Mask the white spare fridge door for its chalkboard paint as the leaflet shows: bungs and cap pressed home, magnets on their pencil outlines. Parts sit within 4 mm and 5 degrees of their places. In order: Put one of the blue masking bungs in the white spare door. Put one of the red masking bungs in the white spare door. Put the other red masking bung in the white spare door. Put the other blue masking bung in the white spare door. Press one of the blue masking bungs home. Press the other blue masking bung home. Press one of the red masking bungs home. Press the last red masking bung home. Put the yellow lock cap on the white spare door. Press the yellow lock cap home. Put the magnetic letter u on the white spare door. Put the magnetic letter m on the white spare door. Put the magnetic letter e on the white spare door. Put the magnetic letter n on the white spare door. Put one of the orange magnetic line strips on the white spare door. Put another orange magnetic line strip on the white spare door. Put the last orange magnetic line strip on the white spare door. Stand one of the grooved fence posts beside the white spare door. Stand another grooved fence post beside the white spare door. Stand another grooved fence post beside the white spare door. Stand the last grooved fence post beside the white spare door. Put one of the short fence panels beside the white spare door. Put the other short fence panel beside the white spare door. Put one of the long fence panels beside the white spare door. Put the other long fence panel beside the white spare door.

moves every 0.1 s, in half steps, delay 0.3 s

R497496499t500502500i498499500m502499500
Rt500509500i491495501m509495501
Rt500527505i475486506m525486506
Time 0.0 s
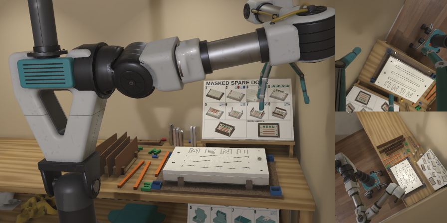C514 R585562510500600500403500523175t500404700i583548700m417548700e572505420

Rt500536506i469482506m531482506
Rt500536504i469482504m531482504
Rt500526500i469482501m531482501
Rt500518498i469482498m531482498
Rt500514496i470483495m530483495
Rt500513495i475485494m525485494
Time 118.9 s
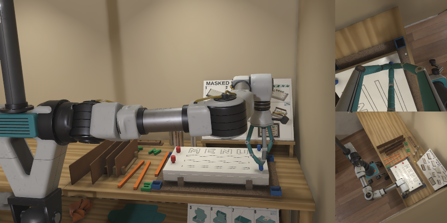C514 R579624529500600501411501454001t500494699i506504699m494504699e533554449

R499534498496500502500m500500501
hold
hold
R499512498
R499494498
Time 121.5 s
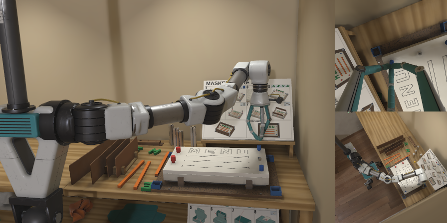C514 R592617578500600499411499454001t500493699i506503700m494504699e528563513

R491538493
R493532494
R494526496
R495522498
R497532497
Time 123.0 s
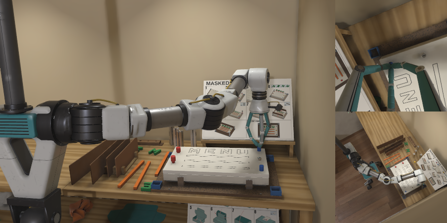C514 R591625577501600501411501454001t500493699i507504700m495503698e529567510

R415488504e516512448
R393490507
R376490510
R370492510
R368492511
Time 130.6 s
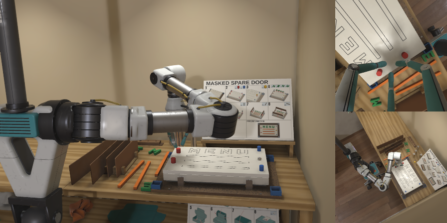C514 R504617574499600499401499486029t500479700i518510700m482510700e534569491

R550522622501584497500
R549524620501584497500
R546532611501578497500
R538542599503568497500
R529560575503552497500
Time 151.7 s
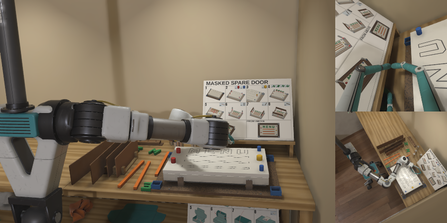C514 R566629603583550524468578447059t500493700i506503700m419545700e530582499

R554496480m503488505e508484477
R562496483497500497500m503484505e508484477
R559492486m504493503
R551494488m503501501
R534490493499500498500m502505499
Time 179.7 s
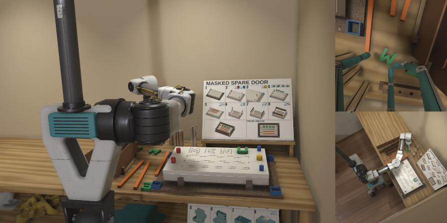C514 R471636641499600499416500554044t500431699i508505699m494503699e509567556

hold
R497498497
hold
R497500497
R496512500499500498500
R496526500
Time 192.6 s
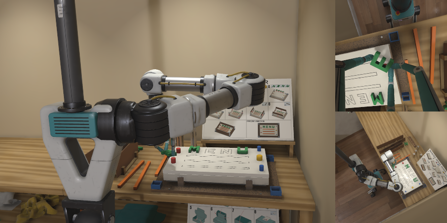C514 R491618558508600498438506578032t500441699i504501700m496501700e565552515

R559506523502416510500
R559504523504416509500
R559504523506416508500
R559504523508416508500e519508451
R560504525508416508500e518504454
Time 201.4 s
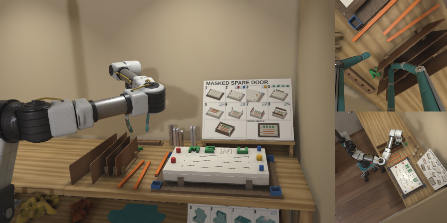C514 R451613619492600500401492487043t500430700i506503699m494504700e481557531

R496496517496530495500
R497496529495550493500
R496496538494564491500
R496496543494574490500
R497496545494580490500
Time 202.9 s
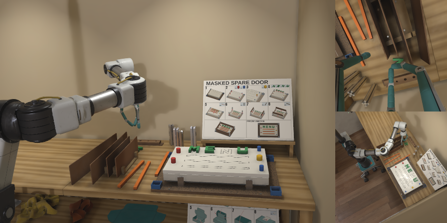C514 R450612641507600494460509591043t500430700i506503699m494504700e462553554

R495496545508578484500e423494551
R496500543510576481500e418500548
R496518538508566484500
R497542529507554486500
R497576519505534491500
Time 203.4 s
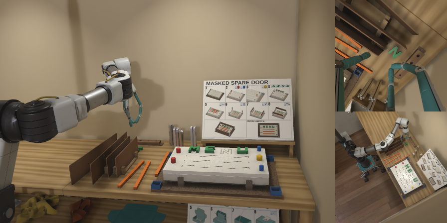C514 R450611651514599491521506598043t500430700i506503699m494504700e447551565

R499600507504518494500
R498614501
R499610498
R497590497
R497566497e486532503
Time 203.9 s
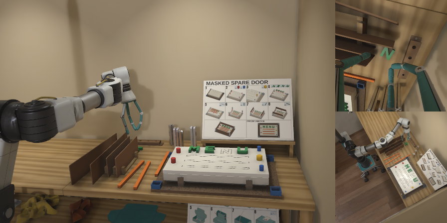C514 R450625657518598489550500586043t500430700i506503699m494504700e435557572

R496536495
hold
R498502494
hold
hold
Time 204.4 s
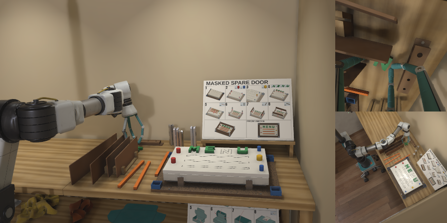C514 R451642657519598489551500586043t500430700i506503699m494504700e435566572

hold
hold
hold
R498496494
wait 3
Rt500507500
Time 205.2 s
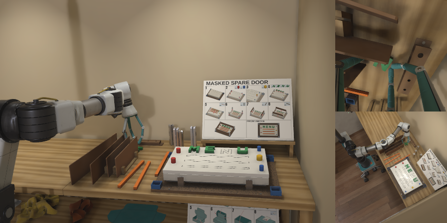C514 R451642657519598490550500586043t500430700i506503699m494504700e436566571

hold
Rt500506500
Rt500504500
hold
hold
hold
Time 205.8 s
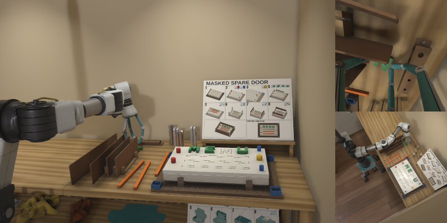C514 R451642657519598490550500586038t500438700i506503699m494504700e436566571

hold
hold
R499510498
R501524497501500502500
R498530496
R498524494
R497514493500500500500
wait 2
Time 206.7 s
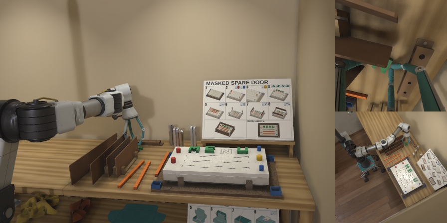C514 R451646657518598490550500586037t500440700i506503699m494504700e435568572

hold
hold
Rt500504500i497498501m504498500
hold
Rt500504499i497498500m504498499
Rt500504500
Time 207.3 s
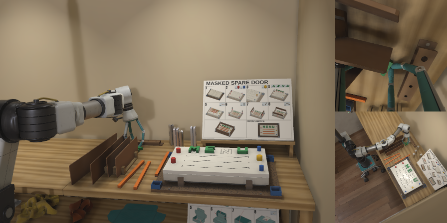C514 R451648657518598490550500586036t500441700i505503699m494503700e435569571

Rt500505500
R496494495t500505500m503499499
R496474495t500501500
R498446496t500505499i491496496m509495496
R498412496t500511499i485492493m516492493
R496390495t500515498i481490490m520489490
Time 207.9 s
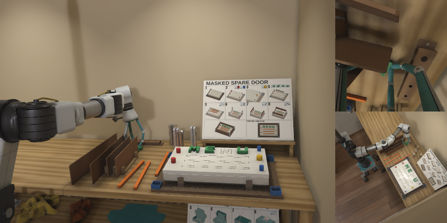C514 R451648657518598490550500586030t500447700i505502700m495502700e435569571

R500380494500498500500t500514499i481490491e498440505
R503386490t500515499i480489491m521489490e500440500
R516406481498492501500
R529428471499484503500
R550456454500472504500t500514499
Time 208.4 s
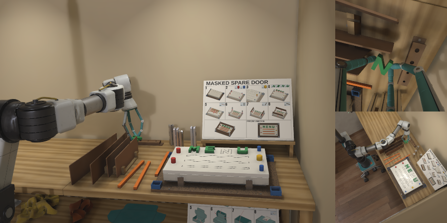C514 R451628657518598490550500587027t500449699i504501699m496501700e438558571

R570476439500462506500
R588492425499452507500
R598498417499446509500
R601502414499444507500e603506402
R602502411500442506500e595504399
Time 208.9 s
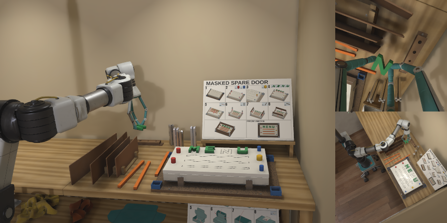C514 R459616650517598492537501593027t500449699i504501699m496501700e451554563

R602500411500442506500e582504400
R603500413500442506500e572508400
R603502413502442504500e563510401
R601502414501442502500e554510400
R603502413503442501500e548508401
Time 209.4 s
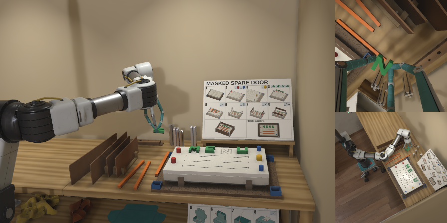C514 R484617631513599500491501600027t500449699i504501699m496501700e477555536

R603500413503442501500
R605500412503442501500
R603500413504442498500
R604502415503442497500
R604502415505442496500
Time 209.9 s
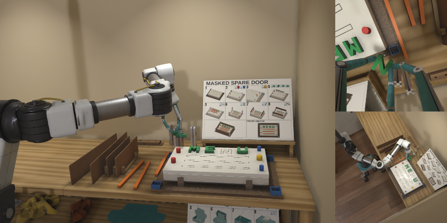C514 R505618614510599506453499588027t500449699i504501699m496501700e487556518

R603502413505442496500
R603502413505442496500
R598500417506444493500
R592502424506448493500
R575508435504458494500
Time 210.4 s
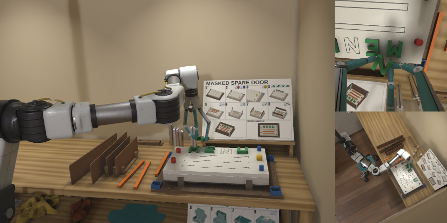C514 R530620595507599514417498556027t500449699i504501699m496501700e492559497

R556516451504468494500
R533526469503480497500
R517534482501488497500
R505526491
hold
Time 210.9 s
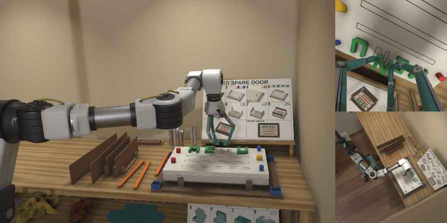C514 R547621582505598519404499528027t500449699i504501699m496501700e493559489

hold
hold
hold
hold
R496496500
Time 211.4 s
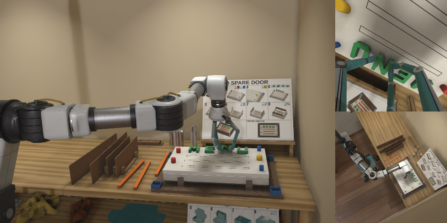C514 R549626579505598520403500523027t500449699i504501699m496501700e493560488

R494496502
hold
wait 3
R497508497
R495516498
R494516496500498500500
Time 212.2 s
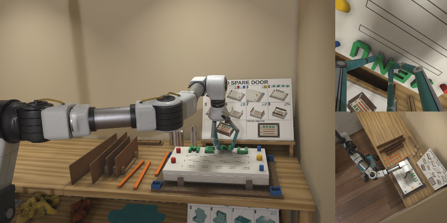C514 R549626580505598520403500523027t500449699i504501699m496501700e493560488

hold
hold
hold
hold
Rt500490500i502502500m499502500
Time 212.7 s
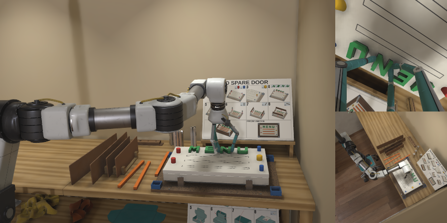C514 R549629580505598520402500522027t500449699i503501700m496501700e493561488

hold
Rt500490500
Rt500493500
Rt500499500
Rt500501500i500501500
Rt500503500
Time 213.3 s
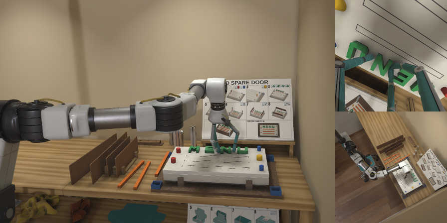C514 R549629580505598520402500522036t500440699i506503700m494503700e493561488

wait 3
R496496500
R494490500
R491470499e500490506
R490448497
R478438494
R460444492498500501500
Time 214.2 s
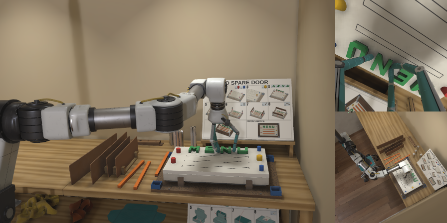C514 R549629580505598520402500522037t500440699i506503700m494503700e493561488

R431462494496500502500
R406480491492498501500
R381494490490498502500
R368500489490498502500
R359504488491498504500
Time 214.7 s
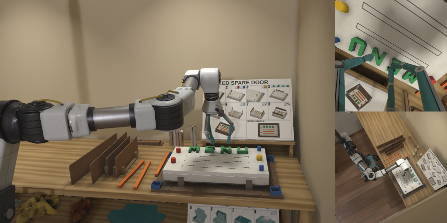C514 R541619579504598519402500522037t500440699i506503700m494503700e493559485

R359506488491496504500
R359506488491496504500
R359506488491498504500
R359506488491498504500
R359506488491498504500
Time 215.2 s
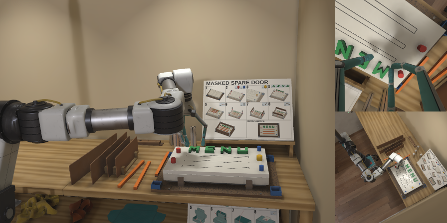C514 R512620577503599512402501520037t500440699i506504700m494503700e493559478

R361510487489496505500e504496520
R364516488489496505500e502496525
R380532491e500500526
R397550490493498503500e501506523
R423572492
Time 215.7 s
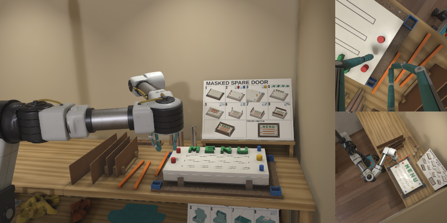C514 R482622574502600505402501518037t500440699i506504700m494503700e493559479

R448584493
R471582497
R486566497
R493540499
R497516499500500500500
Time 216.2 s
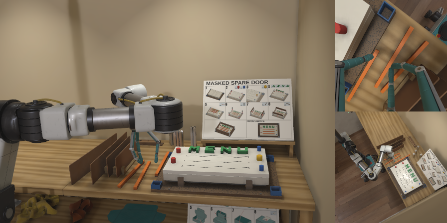C514 R463636572500600501401500517037t500440699i506504700m494503700e493561485

R497502499
hold
hold
Rt500510500i503502499m496502499
hold
Rt500510500i504502499
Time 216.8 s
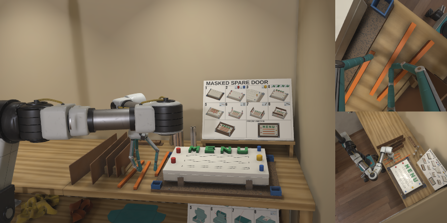C514 R462643572500600500401500517037t500440699i506504700m494503700e493563486

Rt500508500i505503500m496502499
Rt500507500i505503500m496503499
Rt500507501i506503501m495503500
Rt500506501i506503501m494504501
Rt500506501i506503501m493504501
